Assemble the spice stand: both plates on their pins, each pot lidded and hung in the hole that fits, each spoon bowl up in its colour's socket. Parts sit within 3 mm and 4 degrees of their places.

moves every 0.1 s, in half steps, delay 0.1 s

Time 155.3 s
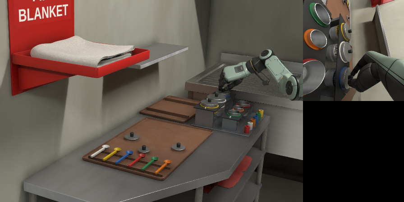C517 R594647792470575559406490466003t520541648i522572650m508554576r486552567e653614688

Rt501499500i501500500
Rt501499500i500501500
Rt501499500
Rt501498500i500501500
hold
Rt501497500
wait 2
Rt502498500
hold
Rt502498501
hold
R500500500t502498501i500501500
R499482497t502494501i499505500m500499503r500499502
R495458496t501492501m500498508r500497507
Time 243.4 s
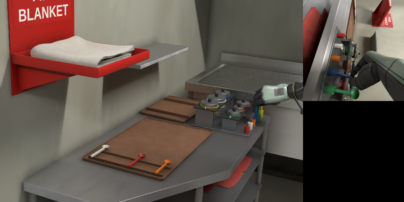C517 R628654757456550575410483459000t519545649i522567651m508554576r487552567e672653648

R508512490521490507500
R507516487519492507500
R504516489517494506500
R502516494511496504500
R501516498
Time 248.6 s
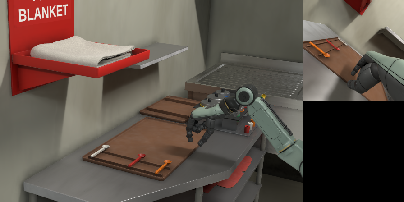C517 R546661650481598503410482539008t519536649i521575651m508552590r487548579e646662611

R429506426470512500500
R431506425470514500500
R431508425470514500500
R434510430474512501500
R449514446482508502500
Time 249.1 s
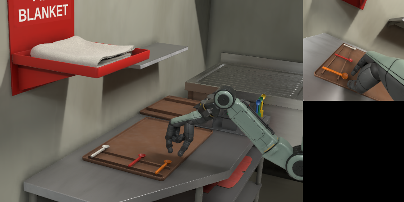C517 R526663628481596478416496554008t519536649i521575651m508552590r487548579e632658610

R467518463489504500500
R483512481
hold
hold
R502500501
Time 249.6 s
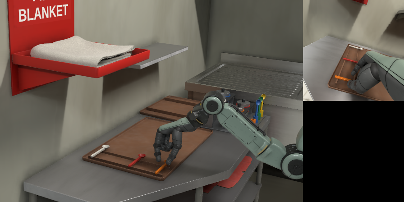C517 R519666620481594472417500556008t519536649i521575651m508552590r487548579e630658609

R502502501
R502514501499500502500
R501526503
R499526502
R500518500
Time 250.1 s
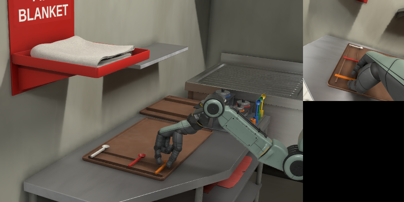C517 R520670621480594472417499556008t519536649i521575651m508552590r487548579e633659608

R500510500
hold
hold
hold
Rt500505500i501494500
Rt500506500i501493500
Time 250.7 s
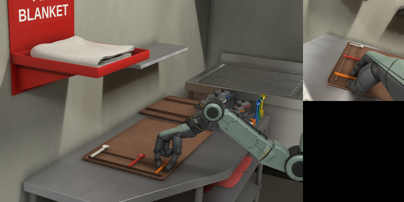C517 R519672621480594472417499556007t519537649i521575651m508552590r487548579e634659608

Rt500506500i501492500
Rt500505500i501492500
Rt500505500i501493500
Rt500501500i501496499
Rt500505498i501494497m500500499r500500499
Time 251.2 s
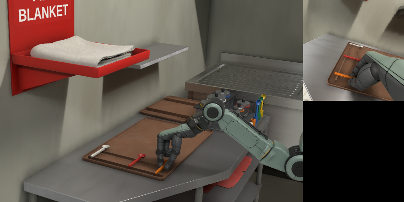C517 R519671621480594472417499556000t519542650i522565651m508552590r487548579e634659608

Rt501509497i501492497m500499496r500500496
Rt501511496i500495497
R500502500t501510497m500500496r500500496
R500496500i501496498m500500496r500500497
R500480500m500500496r500500497
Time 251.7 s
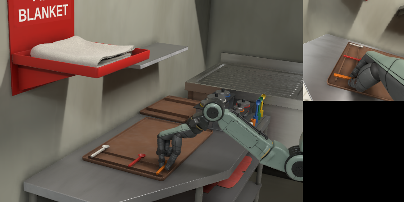C517 R520671621480594472417499556000t519541649i522562650m508552584r487548574e633659608

R500466500m500500496r500501497
R500460500t502510497m500500496r500501497
R500468500
Ri500497498m500500496r500501497
hold
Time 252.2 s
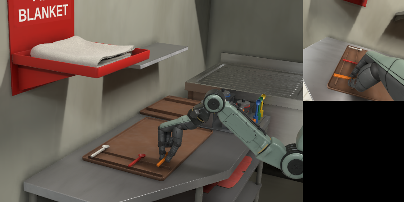C517 R520664621480594472417499556000t519540649i523562650m508552579r487549570e630657609

hold
Rm500502499r500502498
R508492507502498501500
R520480522506496500500
R536476542511494500500
R552482563517490500500
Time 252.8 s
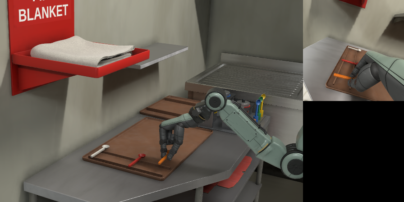C517 R523661624480595475416497555000t520540649i522562650m508554576r487552567e631658610

R561488574522486499500
R564488578522486497500
R564490576522488497500
R564490578524488498500
R566490578524488498500
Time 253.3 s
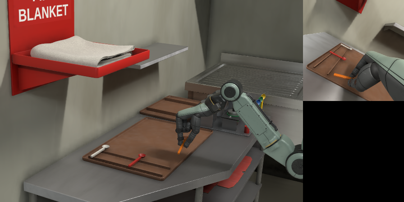C517 R540657646483598493410487543000t520540649i522562650m508554576r487552567e640660614

R566490578524488498500
R564492576522488497500
R564492576522488497500
R564490578524488498500
R564490578524488498500
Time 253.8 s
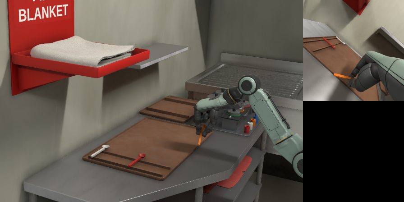C517 R558655669483598513406480527000t520540649i522562650m508554576r487552567e648662618

R564492576522488497500
R566492576522488499500
R566492578523488500500t502511497i500498499m500500499
R564492578524488498500
R564492578522488497500
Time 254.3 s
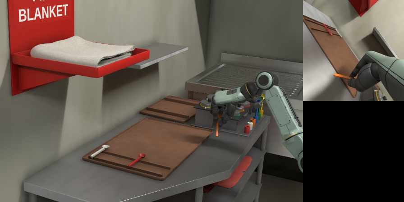C517 R576652691481593532403476511000t520540649i522562650m508554576r487552567e654662622

R566492578522488497500
R566492576524488498500
R566490578524490498500
R566492578522490497500
R566494578522488497500
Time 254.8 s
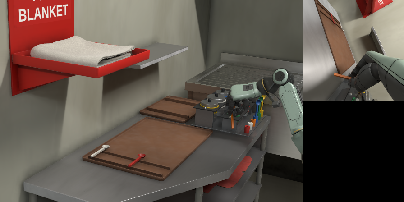C517 R595649714477584549403477494000t520540649i522562650m508554575r487552567e659660631

R566492578524488498500
R566492576523488500500
R566494576522488499500
R566498578522490497500
R556504569518492498500
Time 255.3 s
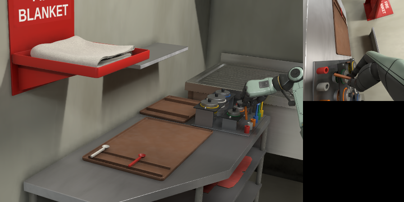C517 R613647737470572563405481477000t520540649i522562650m508554575r487552567e665656642

R540512548511496500500
R524512528
R509508512503500499500
hold
hold
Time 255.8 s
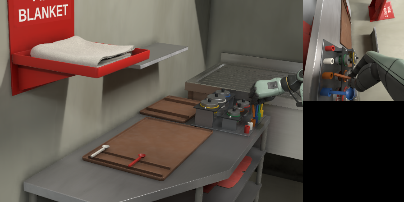C517 R621649747468567567405483472000t520540649i522562650m508554575r487552567e667655646

hold
R500508500501500498500
R499516502
R499514504
R499508504
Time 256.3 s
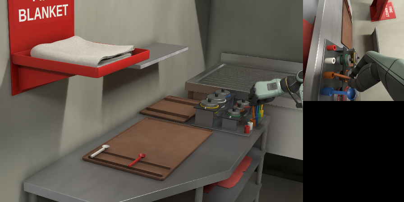C517 R621651747469567567405484472000t520540649i522562650m508554575r487552567e667655645

R499502504
R498502506
R498502506
R499504504
R500504500504498501500
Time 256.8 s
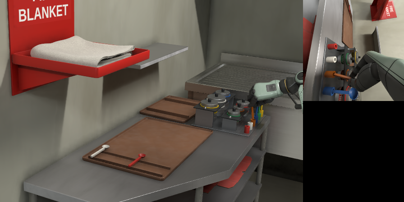C517 R620652748469567567405484472000t520540649i522562650m508554575r487552567e667655646

R501502496506498502500
R505502493508498503500
R505502493509496505500
R503504491513494507500
R505508487516492508500
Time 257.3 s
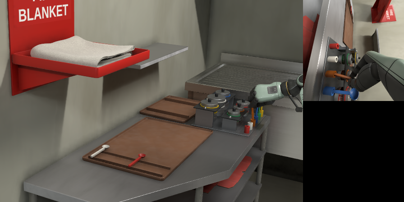C517 R621653747465561571407483468000t520540649i522562650m508554575r487552567e668656642

R507510486518490509500
R507506487519488511500
R507508487519488511500
R507512487520490509500
R507516487519492507500
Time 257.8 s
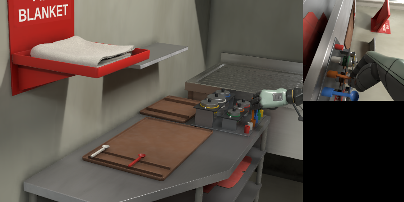C517 R622654744453544576412482456000t520540649i522562650m508554575r487552567e670659635

R506518489517494506500
R502516494511496504500
R501516498
R500512500
R500508500500502500500
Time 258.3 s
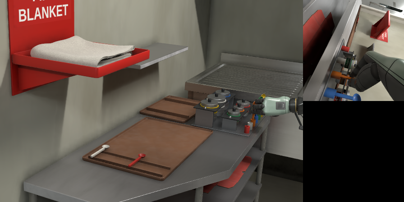C517 R623658742448534578415483450000t520540649i522562650m508554575r487552567e670660631

R500504500
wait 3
Rt502509498
Rt501503499i500499500
Rt500499500i500501500
hold
Rt500499500i500501500
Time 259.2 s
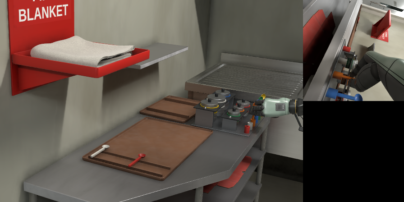C517 R623659742449534579414483451000t519539649i522563650m508554575r487552567e670660631

Ri499503501
Rt501498500i499506502
Rt501495499i498514501m500499504r500498504
Ri499512499m500498508r500497507
Rt500498500i499507499m500499510r500497509
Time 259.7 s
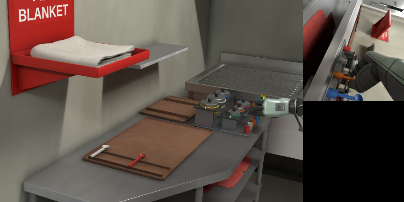C517 R623659742449534579414483451007t520535649i521569652m508553577r487551569e670660631

Rt500502500i500502499m500500508r500499507
Rt500504500i500499500m499500506r500500505
Rt500504500m499500503r500500503
Rt500503500m500500502r500500502
Rt500503500
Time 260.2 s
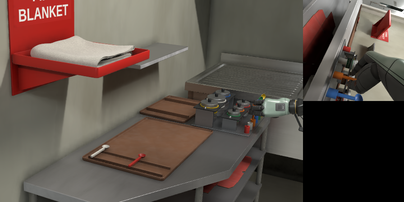C517 R623659742449534579414483451007t520537649i521573650m508552588r487549579e670660631

Rm500500501r500500501
hold
hold
hold
R512490479t500497500i500503500
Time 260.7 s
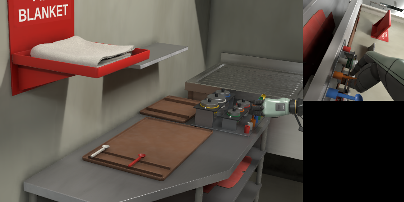C517 R623659742449534579414483451004t520539649i521573650m508552589r487549580e670660631

R517482459498500499500
R484476454490504499500
R441476456481508500500
R417488454477510500500
R409498453477512500500
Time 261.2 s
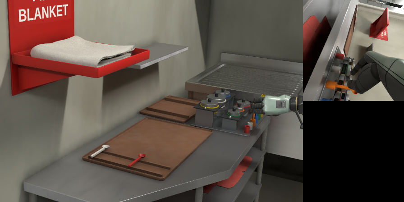C517 R616654731452542577412479457008t520536649i521576650m508552589r487549580e667663621

R409500453475512500500
R409500451475510500500
R407500452475510500500
R407502452474512501500
R409502453474512501500
